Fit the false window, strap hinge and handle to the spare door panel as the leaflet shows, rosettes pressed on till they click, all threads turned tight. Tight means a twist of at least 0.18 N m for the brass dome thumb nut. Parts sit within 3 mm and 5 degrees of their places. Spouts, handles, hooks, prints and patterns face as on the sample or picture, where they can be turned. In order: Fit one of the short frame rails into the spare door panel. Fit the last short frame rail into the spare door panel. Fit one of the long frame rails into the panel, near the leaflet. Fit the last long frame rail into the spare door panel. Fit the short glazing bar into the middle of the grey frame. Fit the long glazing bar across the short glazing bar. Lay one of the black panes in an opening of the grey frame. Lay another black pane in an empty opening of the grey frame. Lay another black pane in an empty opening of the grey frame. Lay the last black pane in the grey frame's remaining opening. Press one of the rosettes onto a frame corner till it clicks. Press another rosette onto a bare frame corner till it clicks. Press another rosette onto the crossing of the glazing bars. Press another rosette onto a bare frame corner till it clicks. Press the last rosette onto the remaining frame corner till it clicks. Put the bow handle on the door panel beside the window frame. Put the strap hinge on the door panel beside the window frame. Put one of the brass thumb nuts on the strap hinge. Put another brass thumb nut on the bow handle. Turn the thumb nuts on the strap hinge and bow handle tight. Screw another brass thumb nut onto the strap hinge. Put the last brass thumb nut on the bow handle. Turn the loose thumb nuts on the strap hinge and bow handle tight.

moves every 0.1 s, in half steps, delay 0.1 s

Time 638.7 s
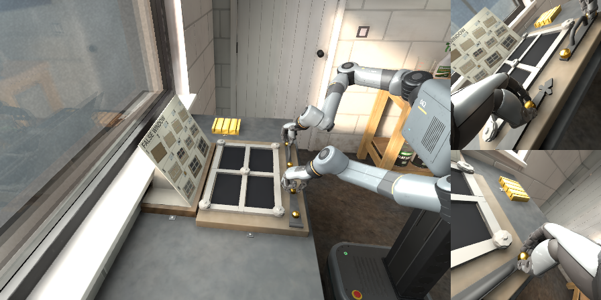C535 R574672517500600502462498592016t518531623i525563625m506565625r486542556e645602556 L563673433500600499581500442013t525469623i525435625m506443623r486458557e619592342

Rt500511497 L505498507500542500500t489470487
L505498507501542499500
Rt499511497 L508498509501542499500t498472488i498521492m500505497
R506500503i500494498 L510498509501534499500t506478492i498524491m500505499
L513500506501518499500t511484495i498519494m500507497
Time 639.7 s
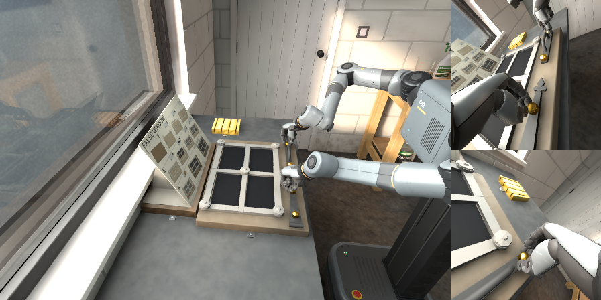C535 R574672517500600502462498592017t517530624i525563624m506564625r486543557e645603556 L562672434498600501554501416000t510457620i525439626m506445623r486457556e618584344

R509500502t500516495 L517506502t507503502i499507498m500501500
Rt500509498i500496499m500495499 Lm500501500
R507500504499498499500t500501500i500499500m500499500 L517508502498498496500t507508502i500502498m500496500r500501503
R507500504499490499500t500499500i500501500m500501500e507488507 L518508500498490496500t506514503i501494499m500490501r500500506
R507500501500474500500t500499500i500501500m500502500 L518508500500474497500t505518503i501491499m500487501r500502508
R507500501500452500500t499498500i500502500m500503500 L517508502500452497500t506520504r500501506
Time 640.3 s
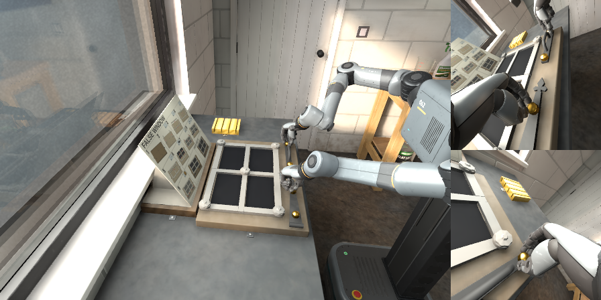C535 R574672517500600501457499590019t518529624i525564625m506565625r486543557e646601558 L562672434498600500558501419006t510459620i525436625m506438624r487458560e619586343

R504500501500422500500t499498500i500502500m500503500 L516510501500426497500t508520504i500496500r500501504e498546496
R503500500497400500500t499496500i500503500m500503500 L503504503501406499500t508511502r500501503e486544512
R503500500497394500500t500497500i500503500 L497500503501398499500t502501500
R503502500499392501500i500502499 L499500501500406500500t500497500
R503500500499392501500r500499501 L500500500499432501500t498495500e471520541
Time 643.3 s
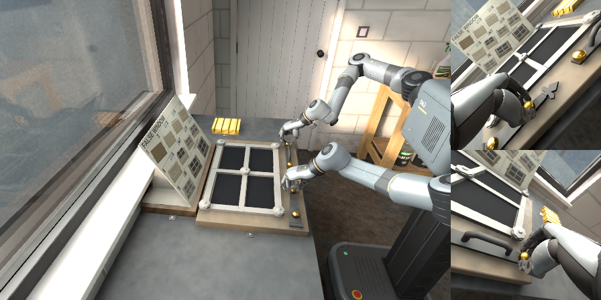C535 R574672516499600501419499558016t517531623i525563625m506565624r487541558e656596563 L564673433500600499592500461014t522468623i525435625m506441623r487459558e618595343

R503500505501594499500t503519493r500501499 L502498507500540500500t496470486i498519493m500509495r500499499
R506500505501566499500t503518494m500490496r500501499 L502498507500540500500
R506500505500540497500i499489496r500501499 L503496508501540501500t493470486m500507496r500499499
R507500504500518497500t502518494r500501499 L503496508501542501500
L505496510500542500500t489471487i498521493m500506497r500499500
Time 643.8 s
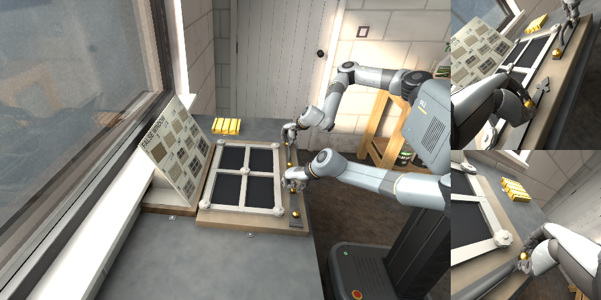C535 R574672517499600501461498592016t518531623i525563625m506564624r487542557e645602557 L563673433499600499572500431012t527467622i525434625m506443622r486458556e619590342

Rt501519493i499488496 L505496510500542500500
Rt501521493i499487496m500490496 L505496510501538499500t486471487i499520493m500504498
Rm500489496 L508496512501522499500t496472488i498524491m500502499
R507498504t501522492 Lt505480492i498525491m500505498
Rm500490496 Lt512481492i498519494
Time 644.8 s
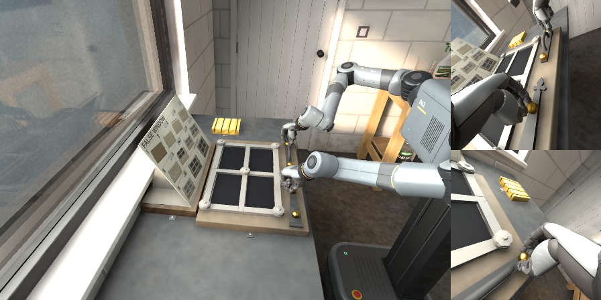C535 R574672517500600502459498591019t518528624i525564625m506564625r486543557e645602557 L562672433499600500554501416001t509457619i525437624m506442622r487458559e618584344

R509500502500454500500t500499500i500502500m500502500e532480524 Lt505523504i501492500r500502507
R507500501500434500500t499498500i500502500m500503500e546470530 Lt506523504m500493501r500501505
R503500500499418499500t500497500i500503500m500503500 L504496501t509515502i500498500e499490504
R501500499499412499500i500502499 L500478500t504502501
R501500499499412501500 L500466500t501496500
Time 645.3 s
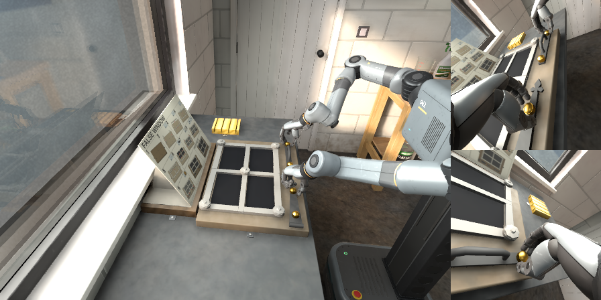C535 R574672517500600502414499551026t518525624i525568625m506568624r486543557e658595564 L564670434500600500554500416038t518483624i526429625m506429625r487460566e619582345

R503500497499412501500r500499502 L501460499
R504500498499420501500t499500500m500501500r500499505 L501458496
R501500501499438501500r500499505 L499456486t500498500
R500498500499460501500r500499506 L495454469t500499500
R500498500499482501500r500499505 L493452454
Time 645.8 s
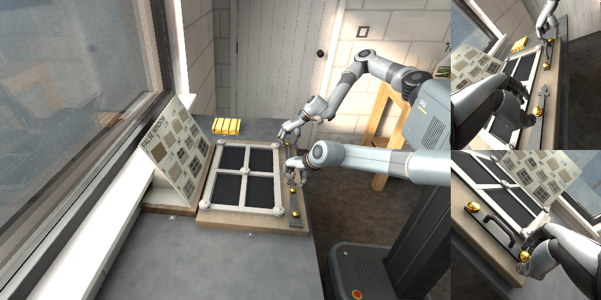C535 R575672517498600501401498490028t517525624i526569624m506569625r487541562e668590568 L564658430500600500554500416032t517477624i526429625m506429625r487460566e623575341

Rr500499504 L494456449
L496468459
Rr500500501 L497480473
Rr500500501
L499498499
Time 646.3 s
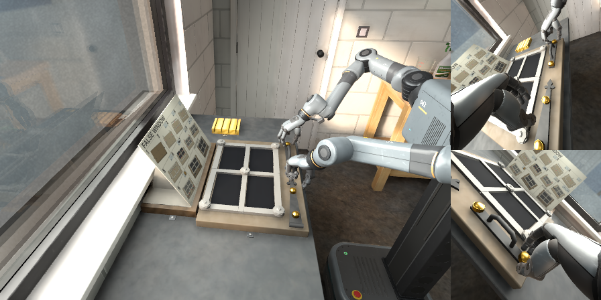C535 R575672517498600501401498488028t517525624i526569624m506569625r487540566e668590568 L563651421500600500554500416032t517477624i526429625m506429625r487460566e630573336

hold
hold
Rt500505500i500497500m500496500
R500500500501504499500m500495500
R500500500500506497500t500505500i500497500m500495500
R500500500499510499500t500504500i500496501m500501500
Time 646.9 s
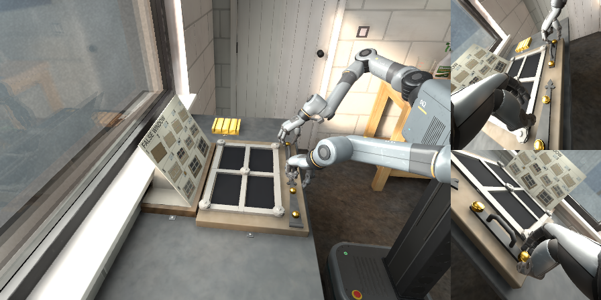C535 R574672517499600501401499490021t517529624i525567624m506567625r487540567e668590568 L563651421500600500554500416032t517477624i526429625m506429625r487460566e630573336

R501500499500520500500t500502499i500500501m500498499
R501500499500532500500t501513496i500495498m500492497r500500498
R500502500500554500500t502521492i499491496m500487495r500500497e476510494
R500500500501574499500t502519493
R499500501501582499500t503521492i499489497m500487495r500500497
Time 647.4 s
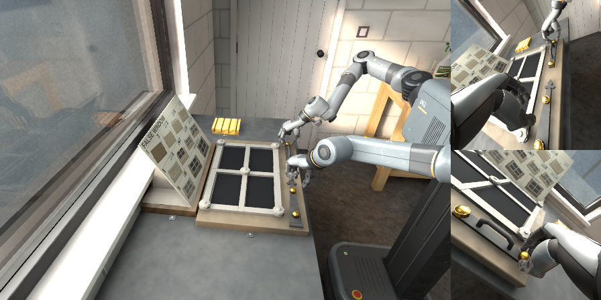C535 R575672517499600501403499524016t517533623i525565624m506565624r487540564e662593566 L563651421500600500554500416032t517477624i526429625m506429625r487460566e630572337

R500500503501586499500t503524490i499487496m500486494r500500497
R500498503501586499500t503528489i499486496m500485494e437526468
R500500503501582499500t503529488i499484495m500484493r500500497
R502498504503566500500i499485495
R503498505503544500500t503527488i499486495m500485493r500500497
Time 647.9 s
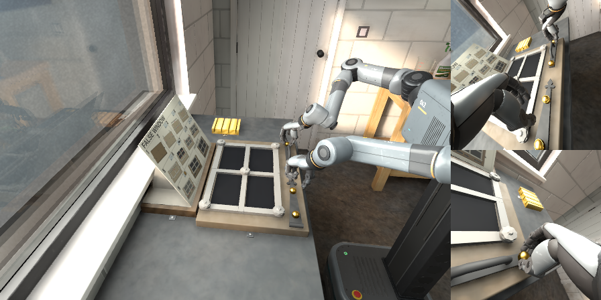C535 R574672516500600501448499586015t517533623i525565624m506564624r487540560e647601558 L562651421500600500554500416032t517477624i526429625m506429625r487460566e630573336

R504500504500522500500t503525490i499487496m500486495r500501498
Rt503524491i499488496m500487495r500501498 L503498503
Rt502523491m500488495
Rt502522492i499489497r500501499
Rt501516495i499492498m500492497
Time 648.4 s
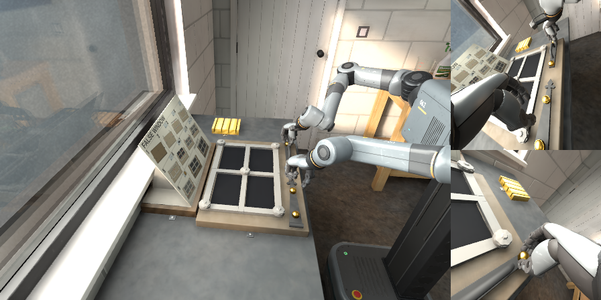C535 R574672517500600501462499592016t518532623i525565624m506564624r487542557e645602556 L562651421500600500554500416032t517477624i526429625m506429625r487460566e630573337

R504500504501498499500t500506498i500497499m500497499
R503500503501492499500t500499500i500501500m500501500r500499501e504492504 L503498500
R503500503500478500500t500499500i500501500m500501500e512484511
R504500504500462500500t500499500i500502500m500502500 Le500496503
R503498503499438501500t499498500i500502500m500503500
R501500501499416501500t499497500i500503500m500504500
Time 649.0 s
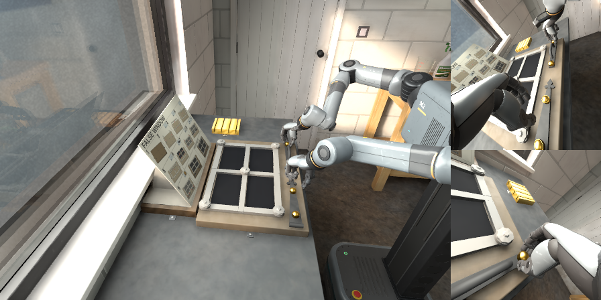C535 R574672517500600502443499582021t518529623i525568625m506566625r487541558e650598560 L563651421500600500554500416032t517477624i526429625m506429625r487460566e630572337

R503502503500406500500i500502500
R503498500499404501500i500500499
R501498499499404501500t500498500i500499500r500500504
R501498499499408501500r500499506
R503498500499428501500
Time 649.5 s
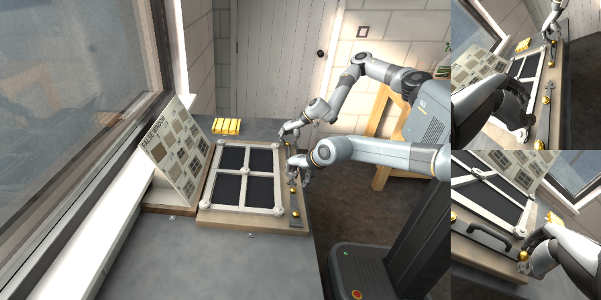C535 R575673517500600501401499511026t517526623i526569624m506569625r487541560e666592567 L563651421500600500554500416032t517477624i526429625m506429625r487460566e630572337

R500498500499452501500t499499500r500500504e510478501
R500498500499474501500r500500503
hold
Rt500499500
R500500500 L500500500
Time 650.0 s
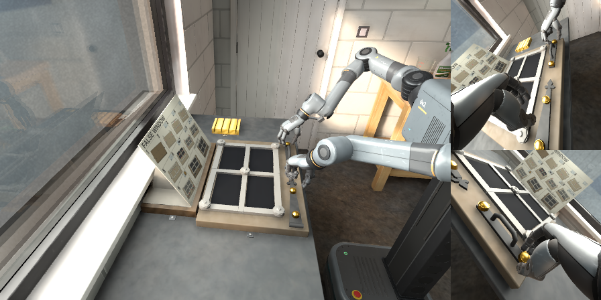C535 R575672517499600500402499480028t517525623i525569624m506569625r487540566e668589568 L563651421500600500554500416032t517477624i526429625m506429625r487460566e630572337

Rt500502500i500498500m500497500r500500501
Rt500508500i499492500m500491500
R500500500500502500500t500503500i500499500m500498500
Rt501512497i500495498m500495497r500500498
R503500500500504500500t502521492i499490496m500491495r500500497
R501500501500506500500t504529488i499485495m500486493
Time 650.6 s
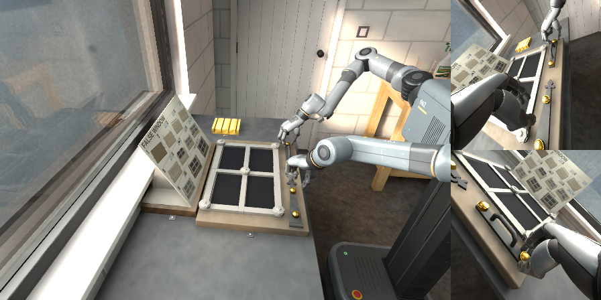C535 R575673517499600500402499482017t517531623i525565624m506565624r487540565e668589568 L562651421500600500554500416032t517477624i526429625m506429625r487460566e630572337

R500498500500510500500r500500497
R500498500500522500500t504527489i499484495m500485494r500500497
R500498500500532500500r500500497
R500498500500536500500r500500497
R500498500500538500500r500500497
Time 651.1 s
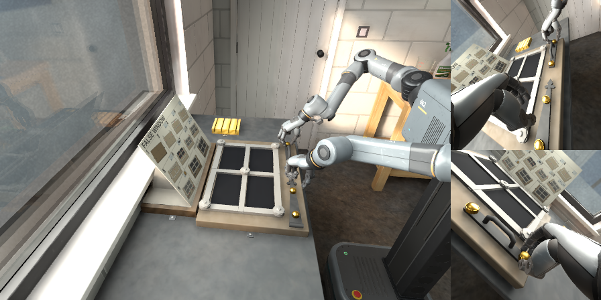C535 R574673517499600500400499504016t517532622i525565624m506564624r487540561e667591568 L562651421500600500554500416032t517477624i526429625m506429625r487460566e630572337

R501498501501540499500
R501498501501538499500r500501498
R500498503500538500500
R500498503500538500500e475504491
R500498503501538499500r500501499
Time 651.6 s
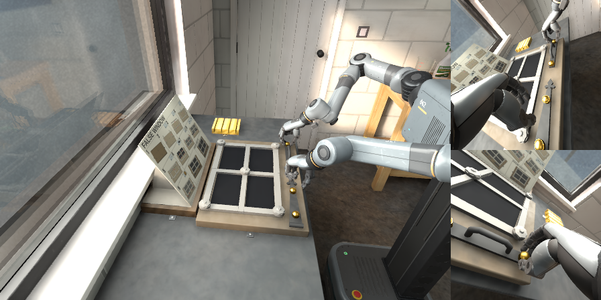C535 R574673517499600501408499540016t517532622i525565624m506564624r487541558e661595566 L562651421500600500554500416032t517477624i526429625m506429625r487460566e630572337

R500498503501538499500
R502498504500538500500
R502498504500538500500r500501499
R502498504501540499500
R503498505501540499500
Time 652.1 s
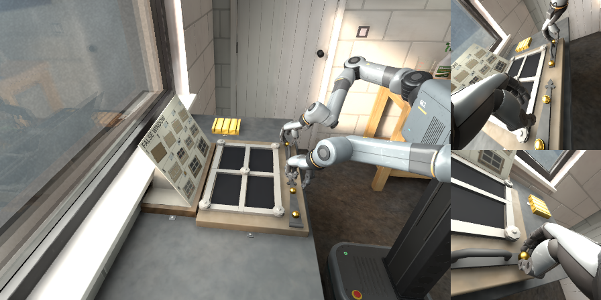C535 R574672517499600501429499570016t517532623i525565624m506564624r486542557e653598562 L562651421500600500554500416032t517477624i526429625m506429625r487460566e630572337

R503498505501538499500
R503498505501538499500e471504482
R503498505500540500500 L503498503
R506498505500538500500
R506498505501522499500
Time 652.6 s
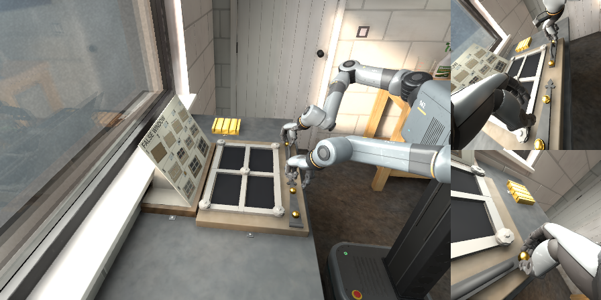C535 R574672517499600501458499591016t515532623i525564624m506564624r486543556e646601557 L562651421500600500554500416032t517477624i526429625m506429625r487460566e630572337

R504498504501508499500
Rt507529488m500487494
hold
Rt506522492i499489496m500490496
Rt502508498i500496499m500496499
R504498504499494499500t500499500i500501500m500501500 L503498500
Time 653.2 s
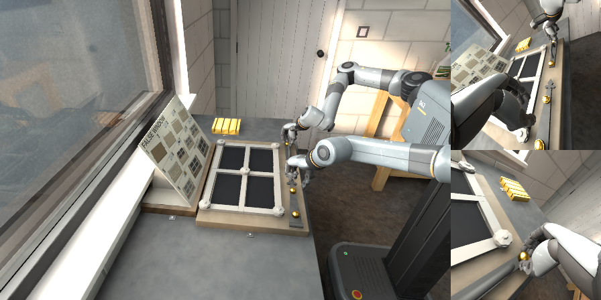C535 R574672517500600502461498592017t514531623i525564624m506564624r486543556e645602556 L562651421500600500554500416032t517477624i526429625m506429625r487460566e630572337

R504500504499480499500t500499500i500501500
R504500501500462500500t499499500i500502500m500502500
R501500501500438500500t500499500i500502500m500503500
R501500501499416499500t500498499i500503500m500503500e561468536
R503502500497408500500t500498499
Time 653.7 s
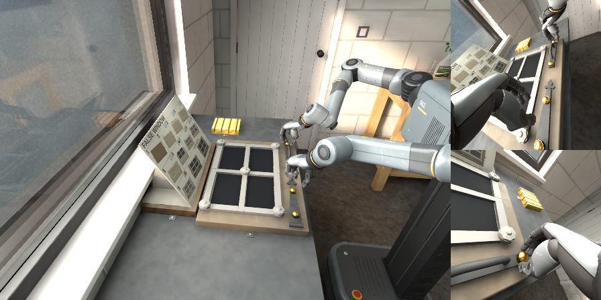C535 R574672518500600502425499566023t514528623i525568624m506567624r486543556e654597563 L562651421500600500554500416032t517477624i526429625m506429625r487460566e630572337

R503500497499406501500i500501500
R503500497499406501500t500498500i500499500r500499502
R501500499499408501500t501498501i500499500r500499505
R501500501499428501500t502498501m500501500r500499505
R500500500499454501500r500499505e510476501
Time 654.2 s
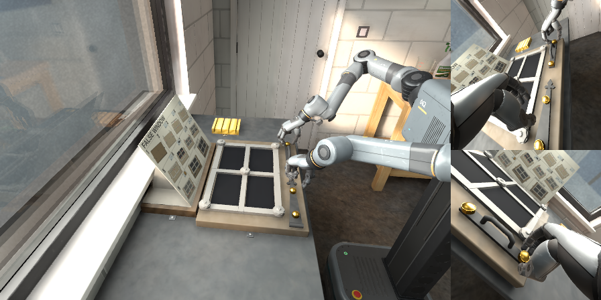C535 R575673517499600501401499490027t515525623i525568624m506568624r487541560e668591568 L563651421500600500554500416032t517477624i526429625m506429625r487460566e630572337

R500500500499478501500
R500498500499492501500r500499503
Ri500501500r500500503
hold
Rt501502500i500498500m500498500r500500502
